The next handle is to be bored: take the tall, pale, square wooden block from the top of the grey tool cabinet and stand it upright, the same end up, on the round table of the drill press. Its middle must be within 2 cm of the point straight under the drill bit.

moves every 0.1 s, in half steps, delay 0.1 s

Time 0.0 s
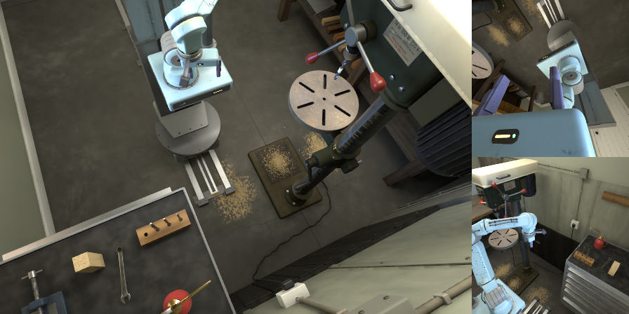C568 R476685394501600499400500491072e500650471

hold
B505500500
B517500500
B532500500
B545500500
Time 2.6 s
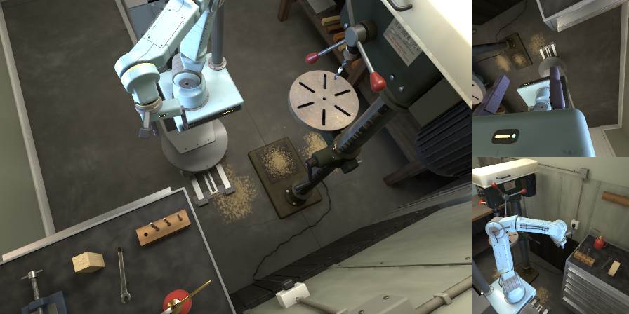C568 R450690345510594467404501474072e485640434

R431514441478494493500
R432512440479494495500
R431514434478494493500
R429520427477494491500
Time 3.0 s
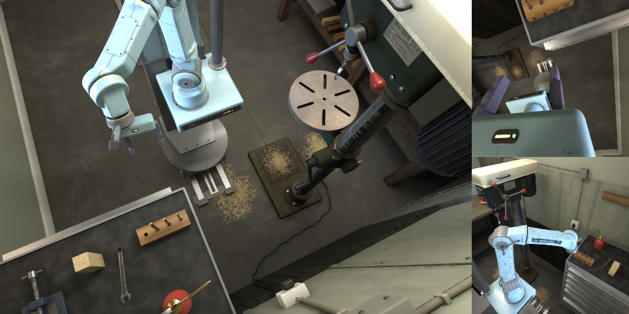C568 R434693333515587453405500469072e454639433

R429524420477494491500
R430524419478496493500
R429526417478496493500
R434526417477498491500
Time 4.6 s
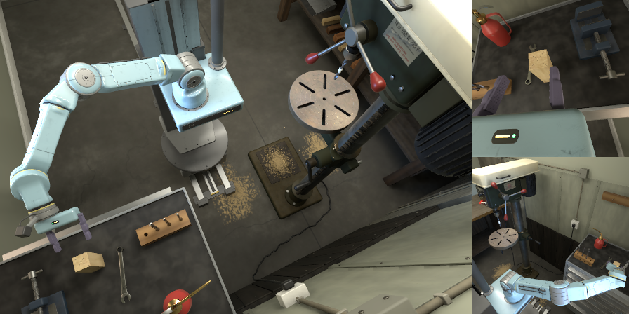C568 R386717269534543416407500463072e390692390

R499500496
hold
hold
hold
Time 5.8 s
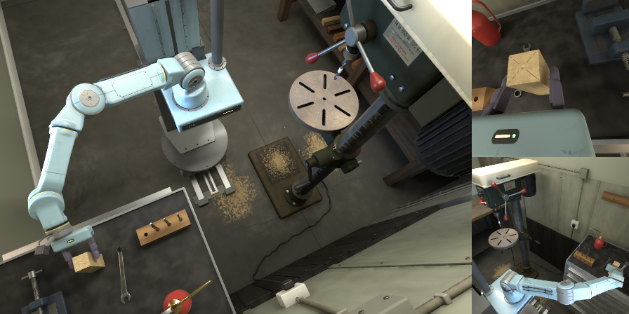C568 R392733258535542417408500461059e391703381

R508512490500500500460
R502504496500500500460
R502500499500500500460
R502502499500500500490
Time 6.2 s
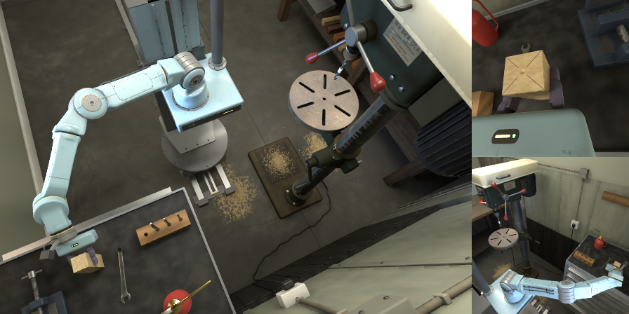C568 R393736256535542417408500461042e392705378

R500502500500500500490
R500502500500500500490
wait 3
R501486502
R503468505500498500500
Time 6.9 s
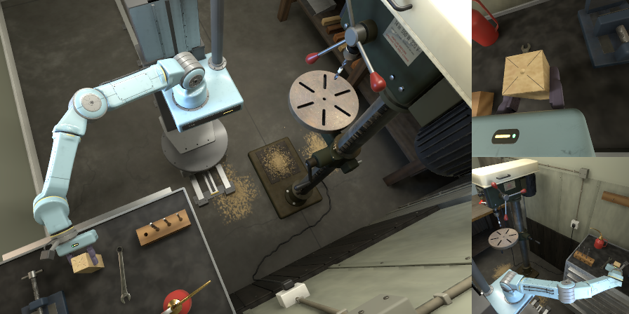C568 R393735256535542417408500461041e393704378

R510448518500496500500e500472517
R519440531500492500500
R530444547500488500500
R537452555500486500500
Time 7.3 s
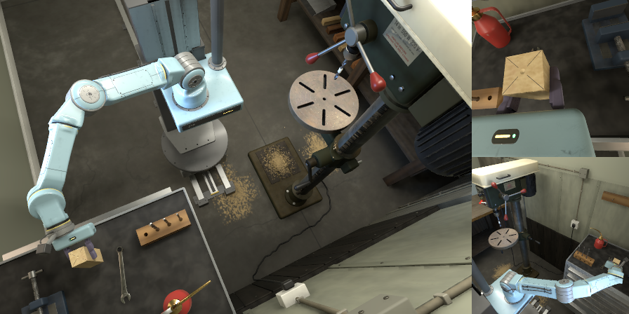C568 R396725261539542418410499457041e392699382

R534468550500488500500
R526482535499490498500
R514494517
hold
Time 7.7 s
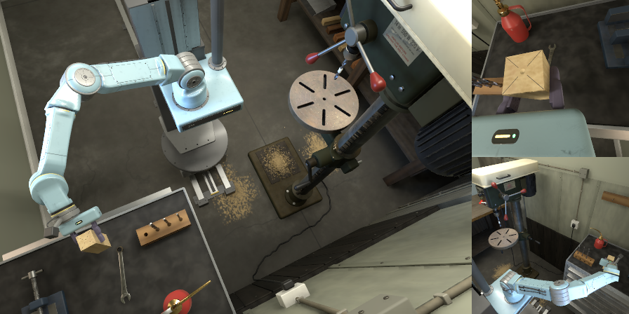C568 R403719270545542421413500450041e390692391

hold
R500500500
R502498503
R515494519500496500500
R530490537500490500500
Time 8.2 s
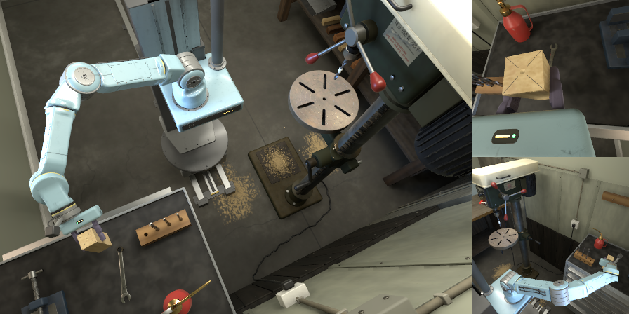C568 R403719271545542421413500450041e390691391

R551486557502484499500
R567486570502482499500e487474552
R582488577500480500500e488474554
R588492576500478500500e492476549
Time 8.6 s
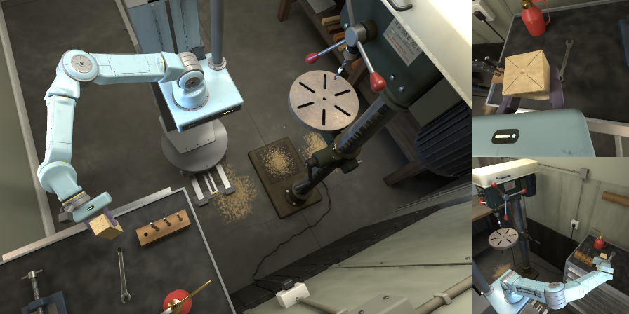C568 R414716281553542426419500442041e388686400

R593496572500478500500e495480539
R593498570500480500500e498482533
R595500566500480500500e501484526
R599500563500480500500e504486519
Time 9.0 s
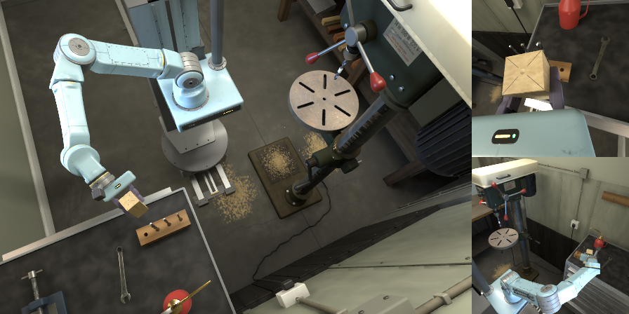C568 R433715297563542435428500430041e387681410

R598502562502480499500e506488513
R599504563502480499500e507490507
R598504559500480500500e507490500
R597504557500482500500e508490494
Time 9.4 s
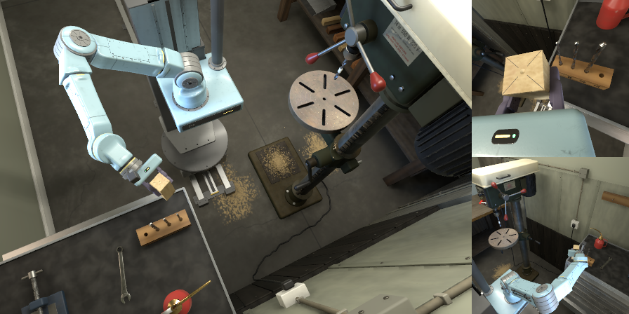C568 R455716311572542445439500420041e388678413

R600504558500482500500e512490489
R598504559500480500500e516492484
R598504559502480499500e517492479
R598504559502482499500e520490472
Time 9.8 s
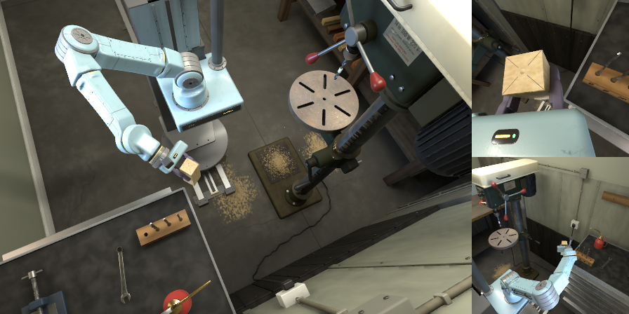C568 R476717323579542455451499413041e391676411

R598504559500482500500e524490467
R595504558500482500500
R597504560500480500500
R595504558500482500500
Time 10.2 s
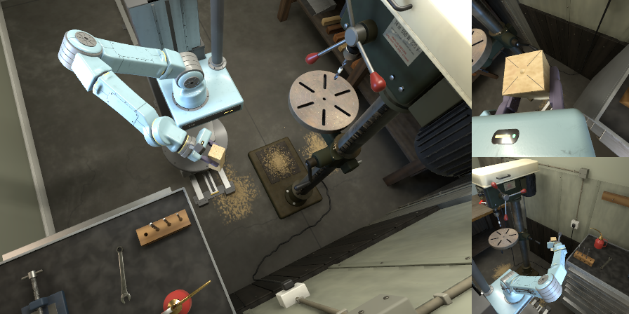C568 R498718336584542467463500407041e396674404

R597504560500482500500
R596502563500482500500
R593502562500482500500
R592504563500482500500
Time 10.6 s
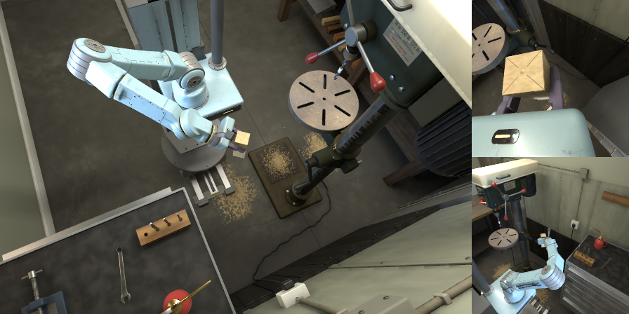C568 R519719348588542478476500403041e406671394

R592504563500482500500
R591504566502482499500
R592504568502482499500
R589504567500484500500
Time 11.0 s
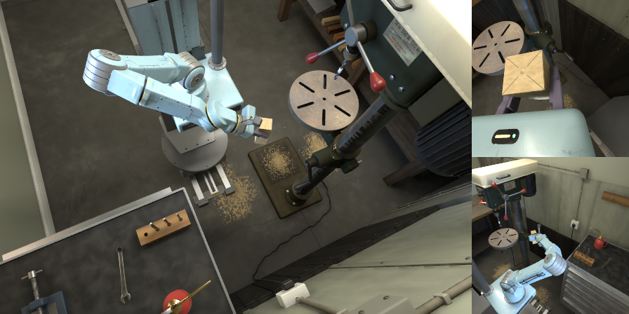C568 R540720362590542490489500401041e420669383

R589504570500484500500
R587506571500484500500
R586508570500484500500e597494472
R587508571500484500500e602496479
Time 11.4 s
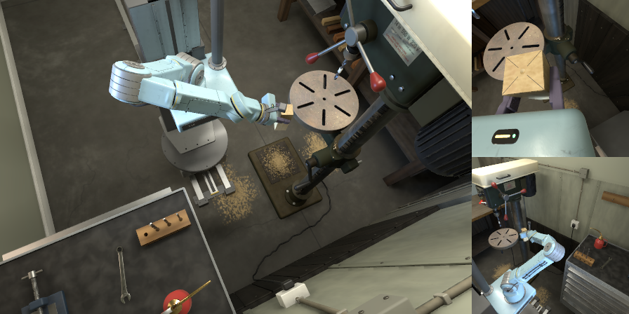C568 R560721377591542501502500400041e438668374

R586510572500484500500e601500482
R581512573500486500500e602504483
R571514565500488500500e594506489
R563514557500488500500e583508494
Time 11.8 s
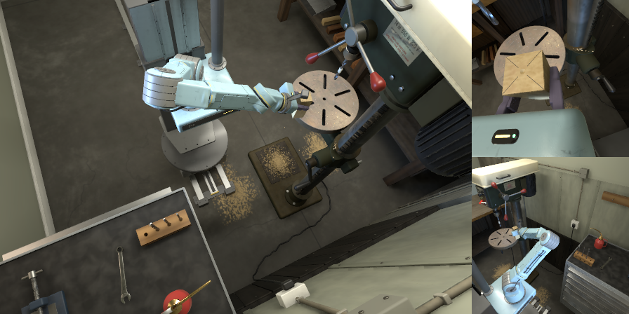C568 R579723393590543512513500401041e461667370

R549512544502490499500e565510497
R538510535502492499500e550510500
R522506521500496500500e532506500
R512502511
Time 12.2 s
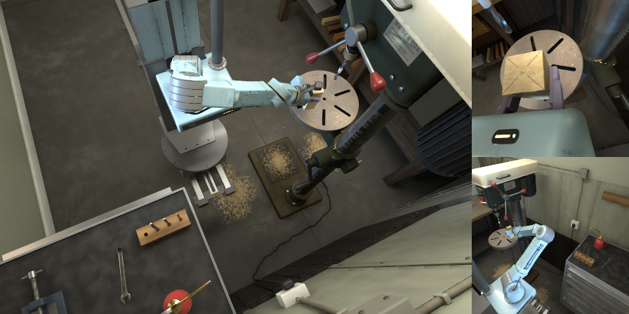C568 R590726403589542519520500402041e476669369

R505500504
R501500502
hold
hold
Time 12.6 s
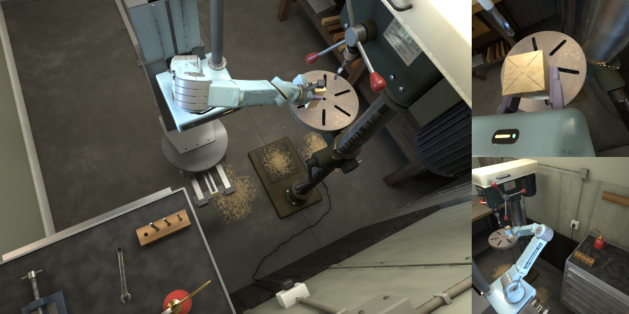C568 R592727405589542519521500402041e478669369

hold
R515520512
R534538525
R550544534
R549536537
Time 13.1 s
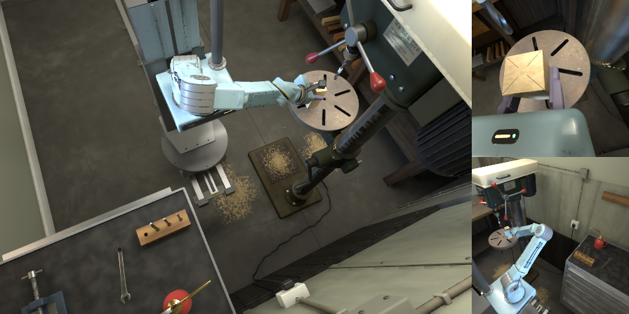C568 R596731407589542519521500402041e484672368

R548522535
R546508532
R538500527
R529500524
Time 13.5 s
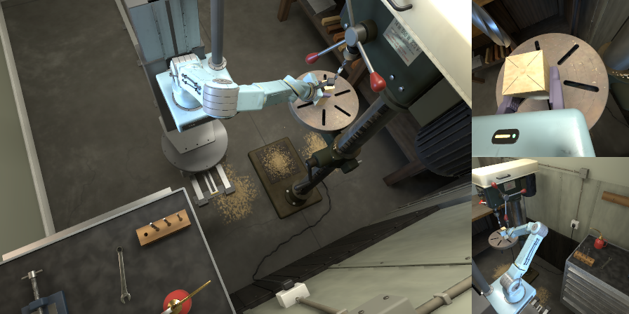C568 R607736414589542519521500402041e499676369

R520506515
R510510508
R503510501
R500508500
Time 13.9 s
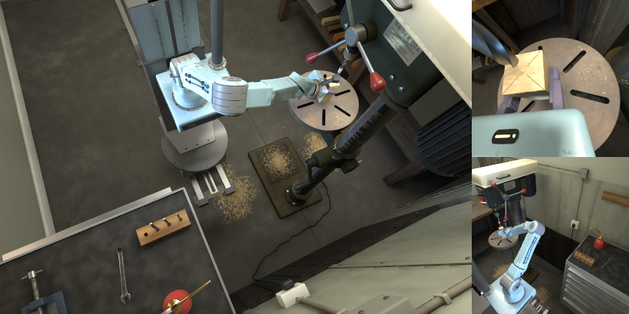C568 R611737418589542519521500402041e504677372

hold
hold
R500504500500500500517
hold
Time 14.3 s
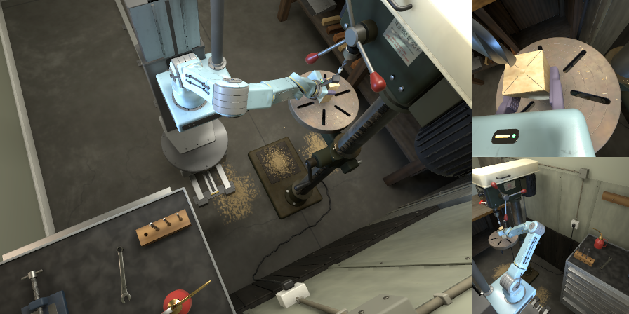C568 R611738418589542519521500402041e505678371

hold
hold
R493498497500500500513
R482494491
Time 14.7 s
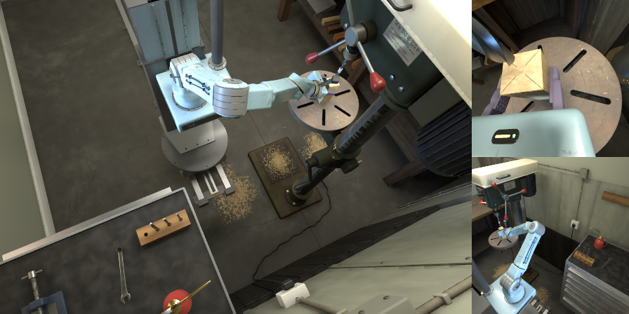C568 R611738418589542519521500402059e505678371

R463488481
R445484477
R431482470
R425484464
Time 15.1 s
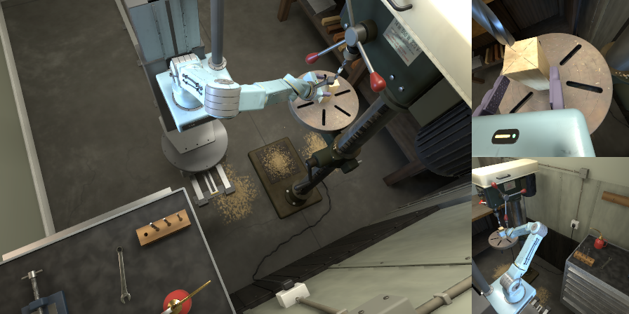C568 R604736415589542519521500402072e497676369

R428486462
R435488465
R450492473
R468496481
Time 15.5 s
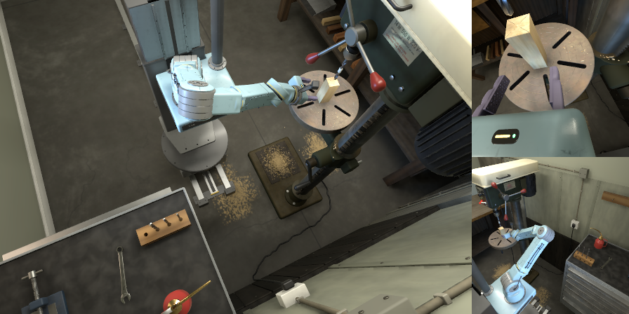C568 R587733406589542519521500402072e475674364

R485498488
R495498496
hold
hold
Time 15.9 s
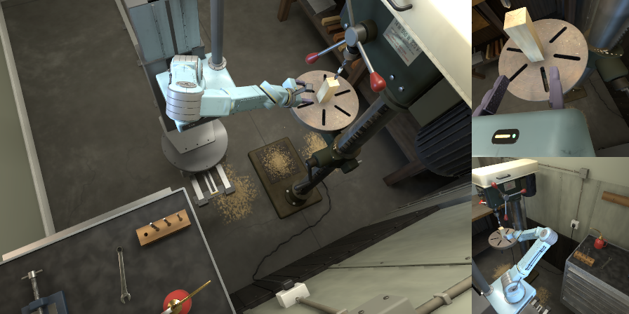C568 R584732404589542519521500402072e473674364

hold
hold
hold
hold
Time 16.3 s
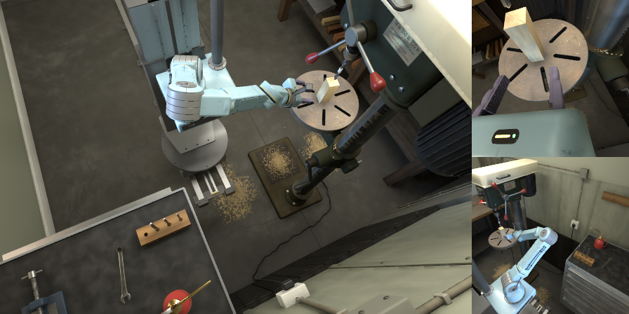C568 R584732404589542519521500402072e473674364

hold
hold
hold
hold
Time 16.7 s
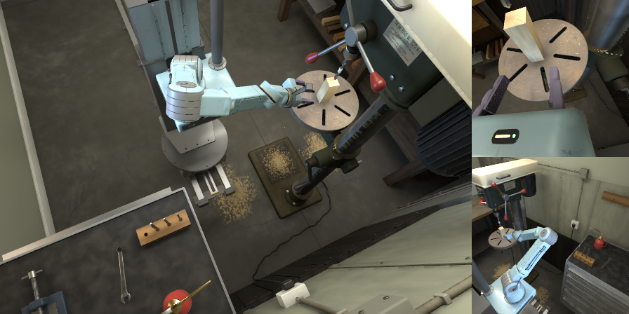C568 R584732404589542519521500402072e473674364

done
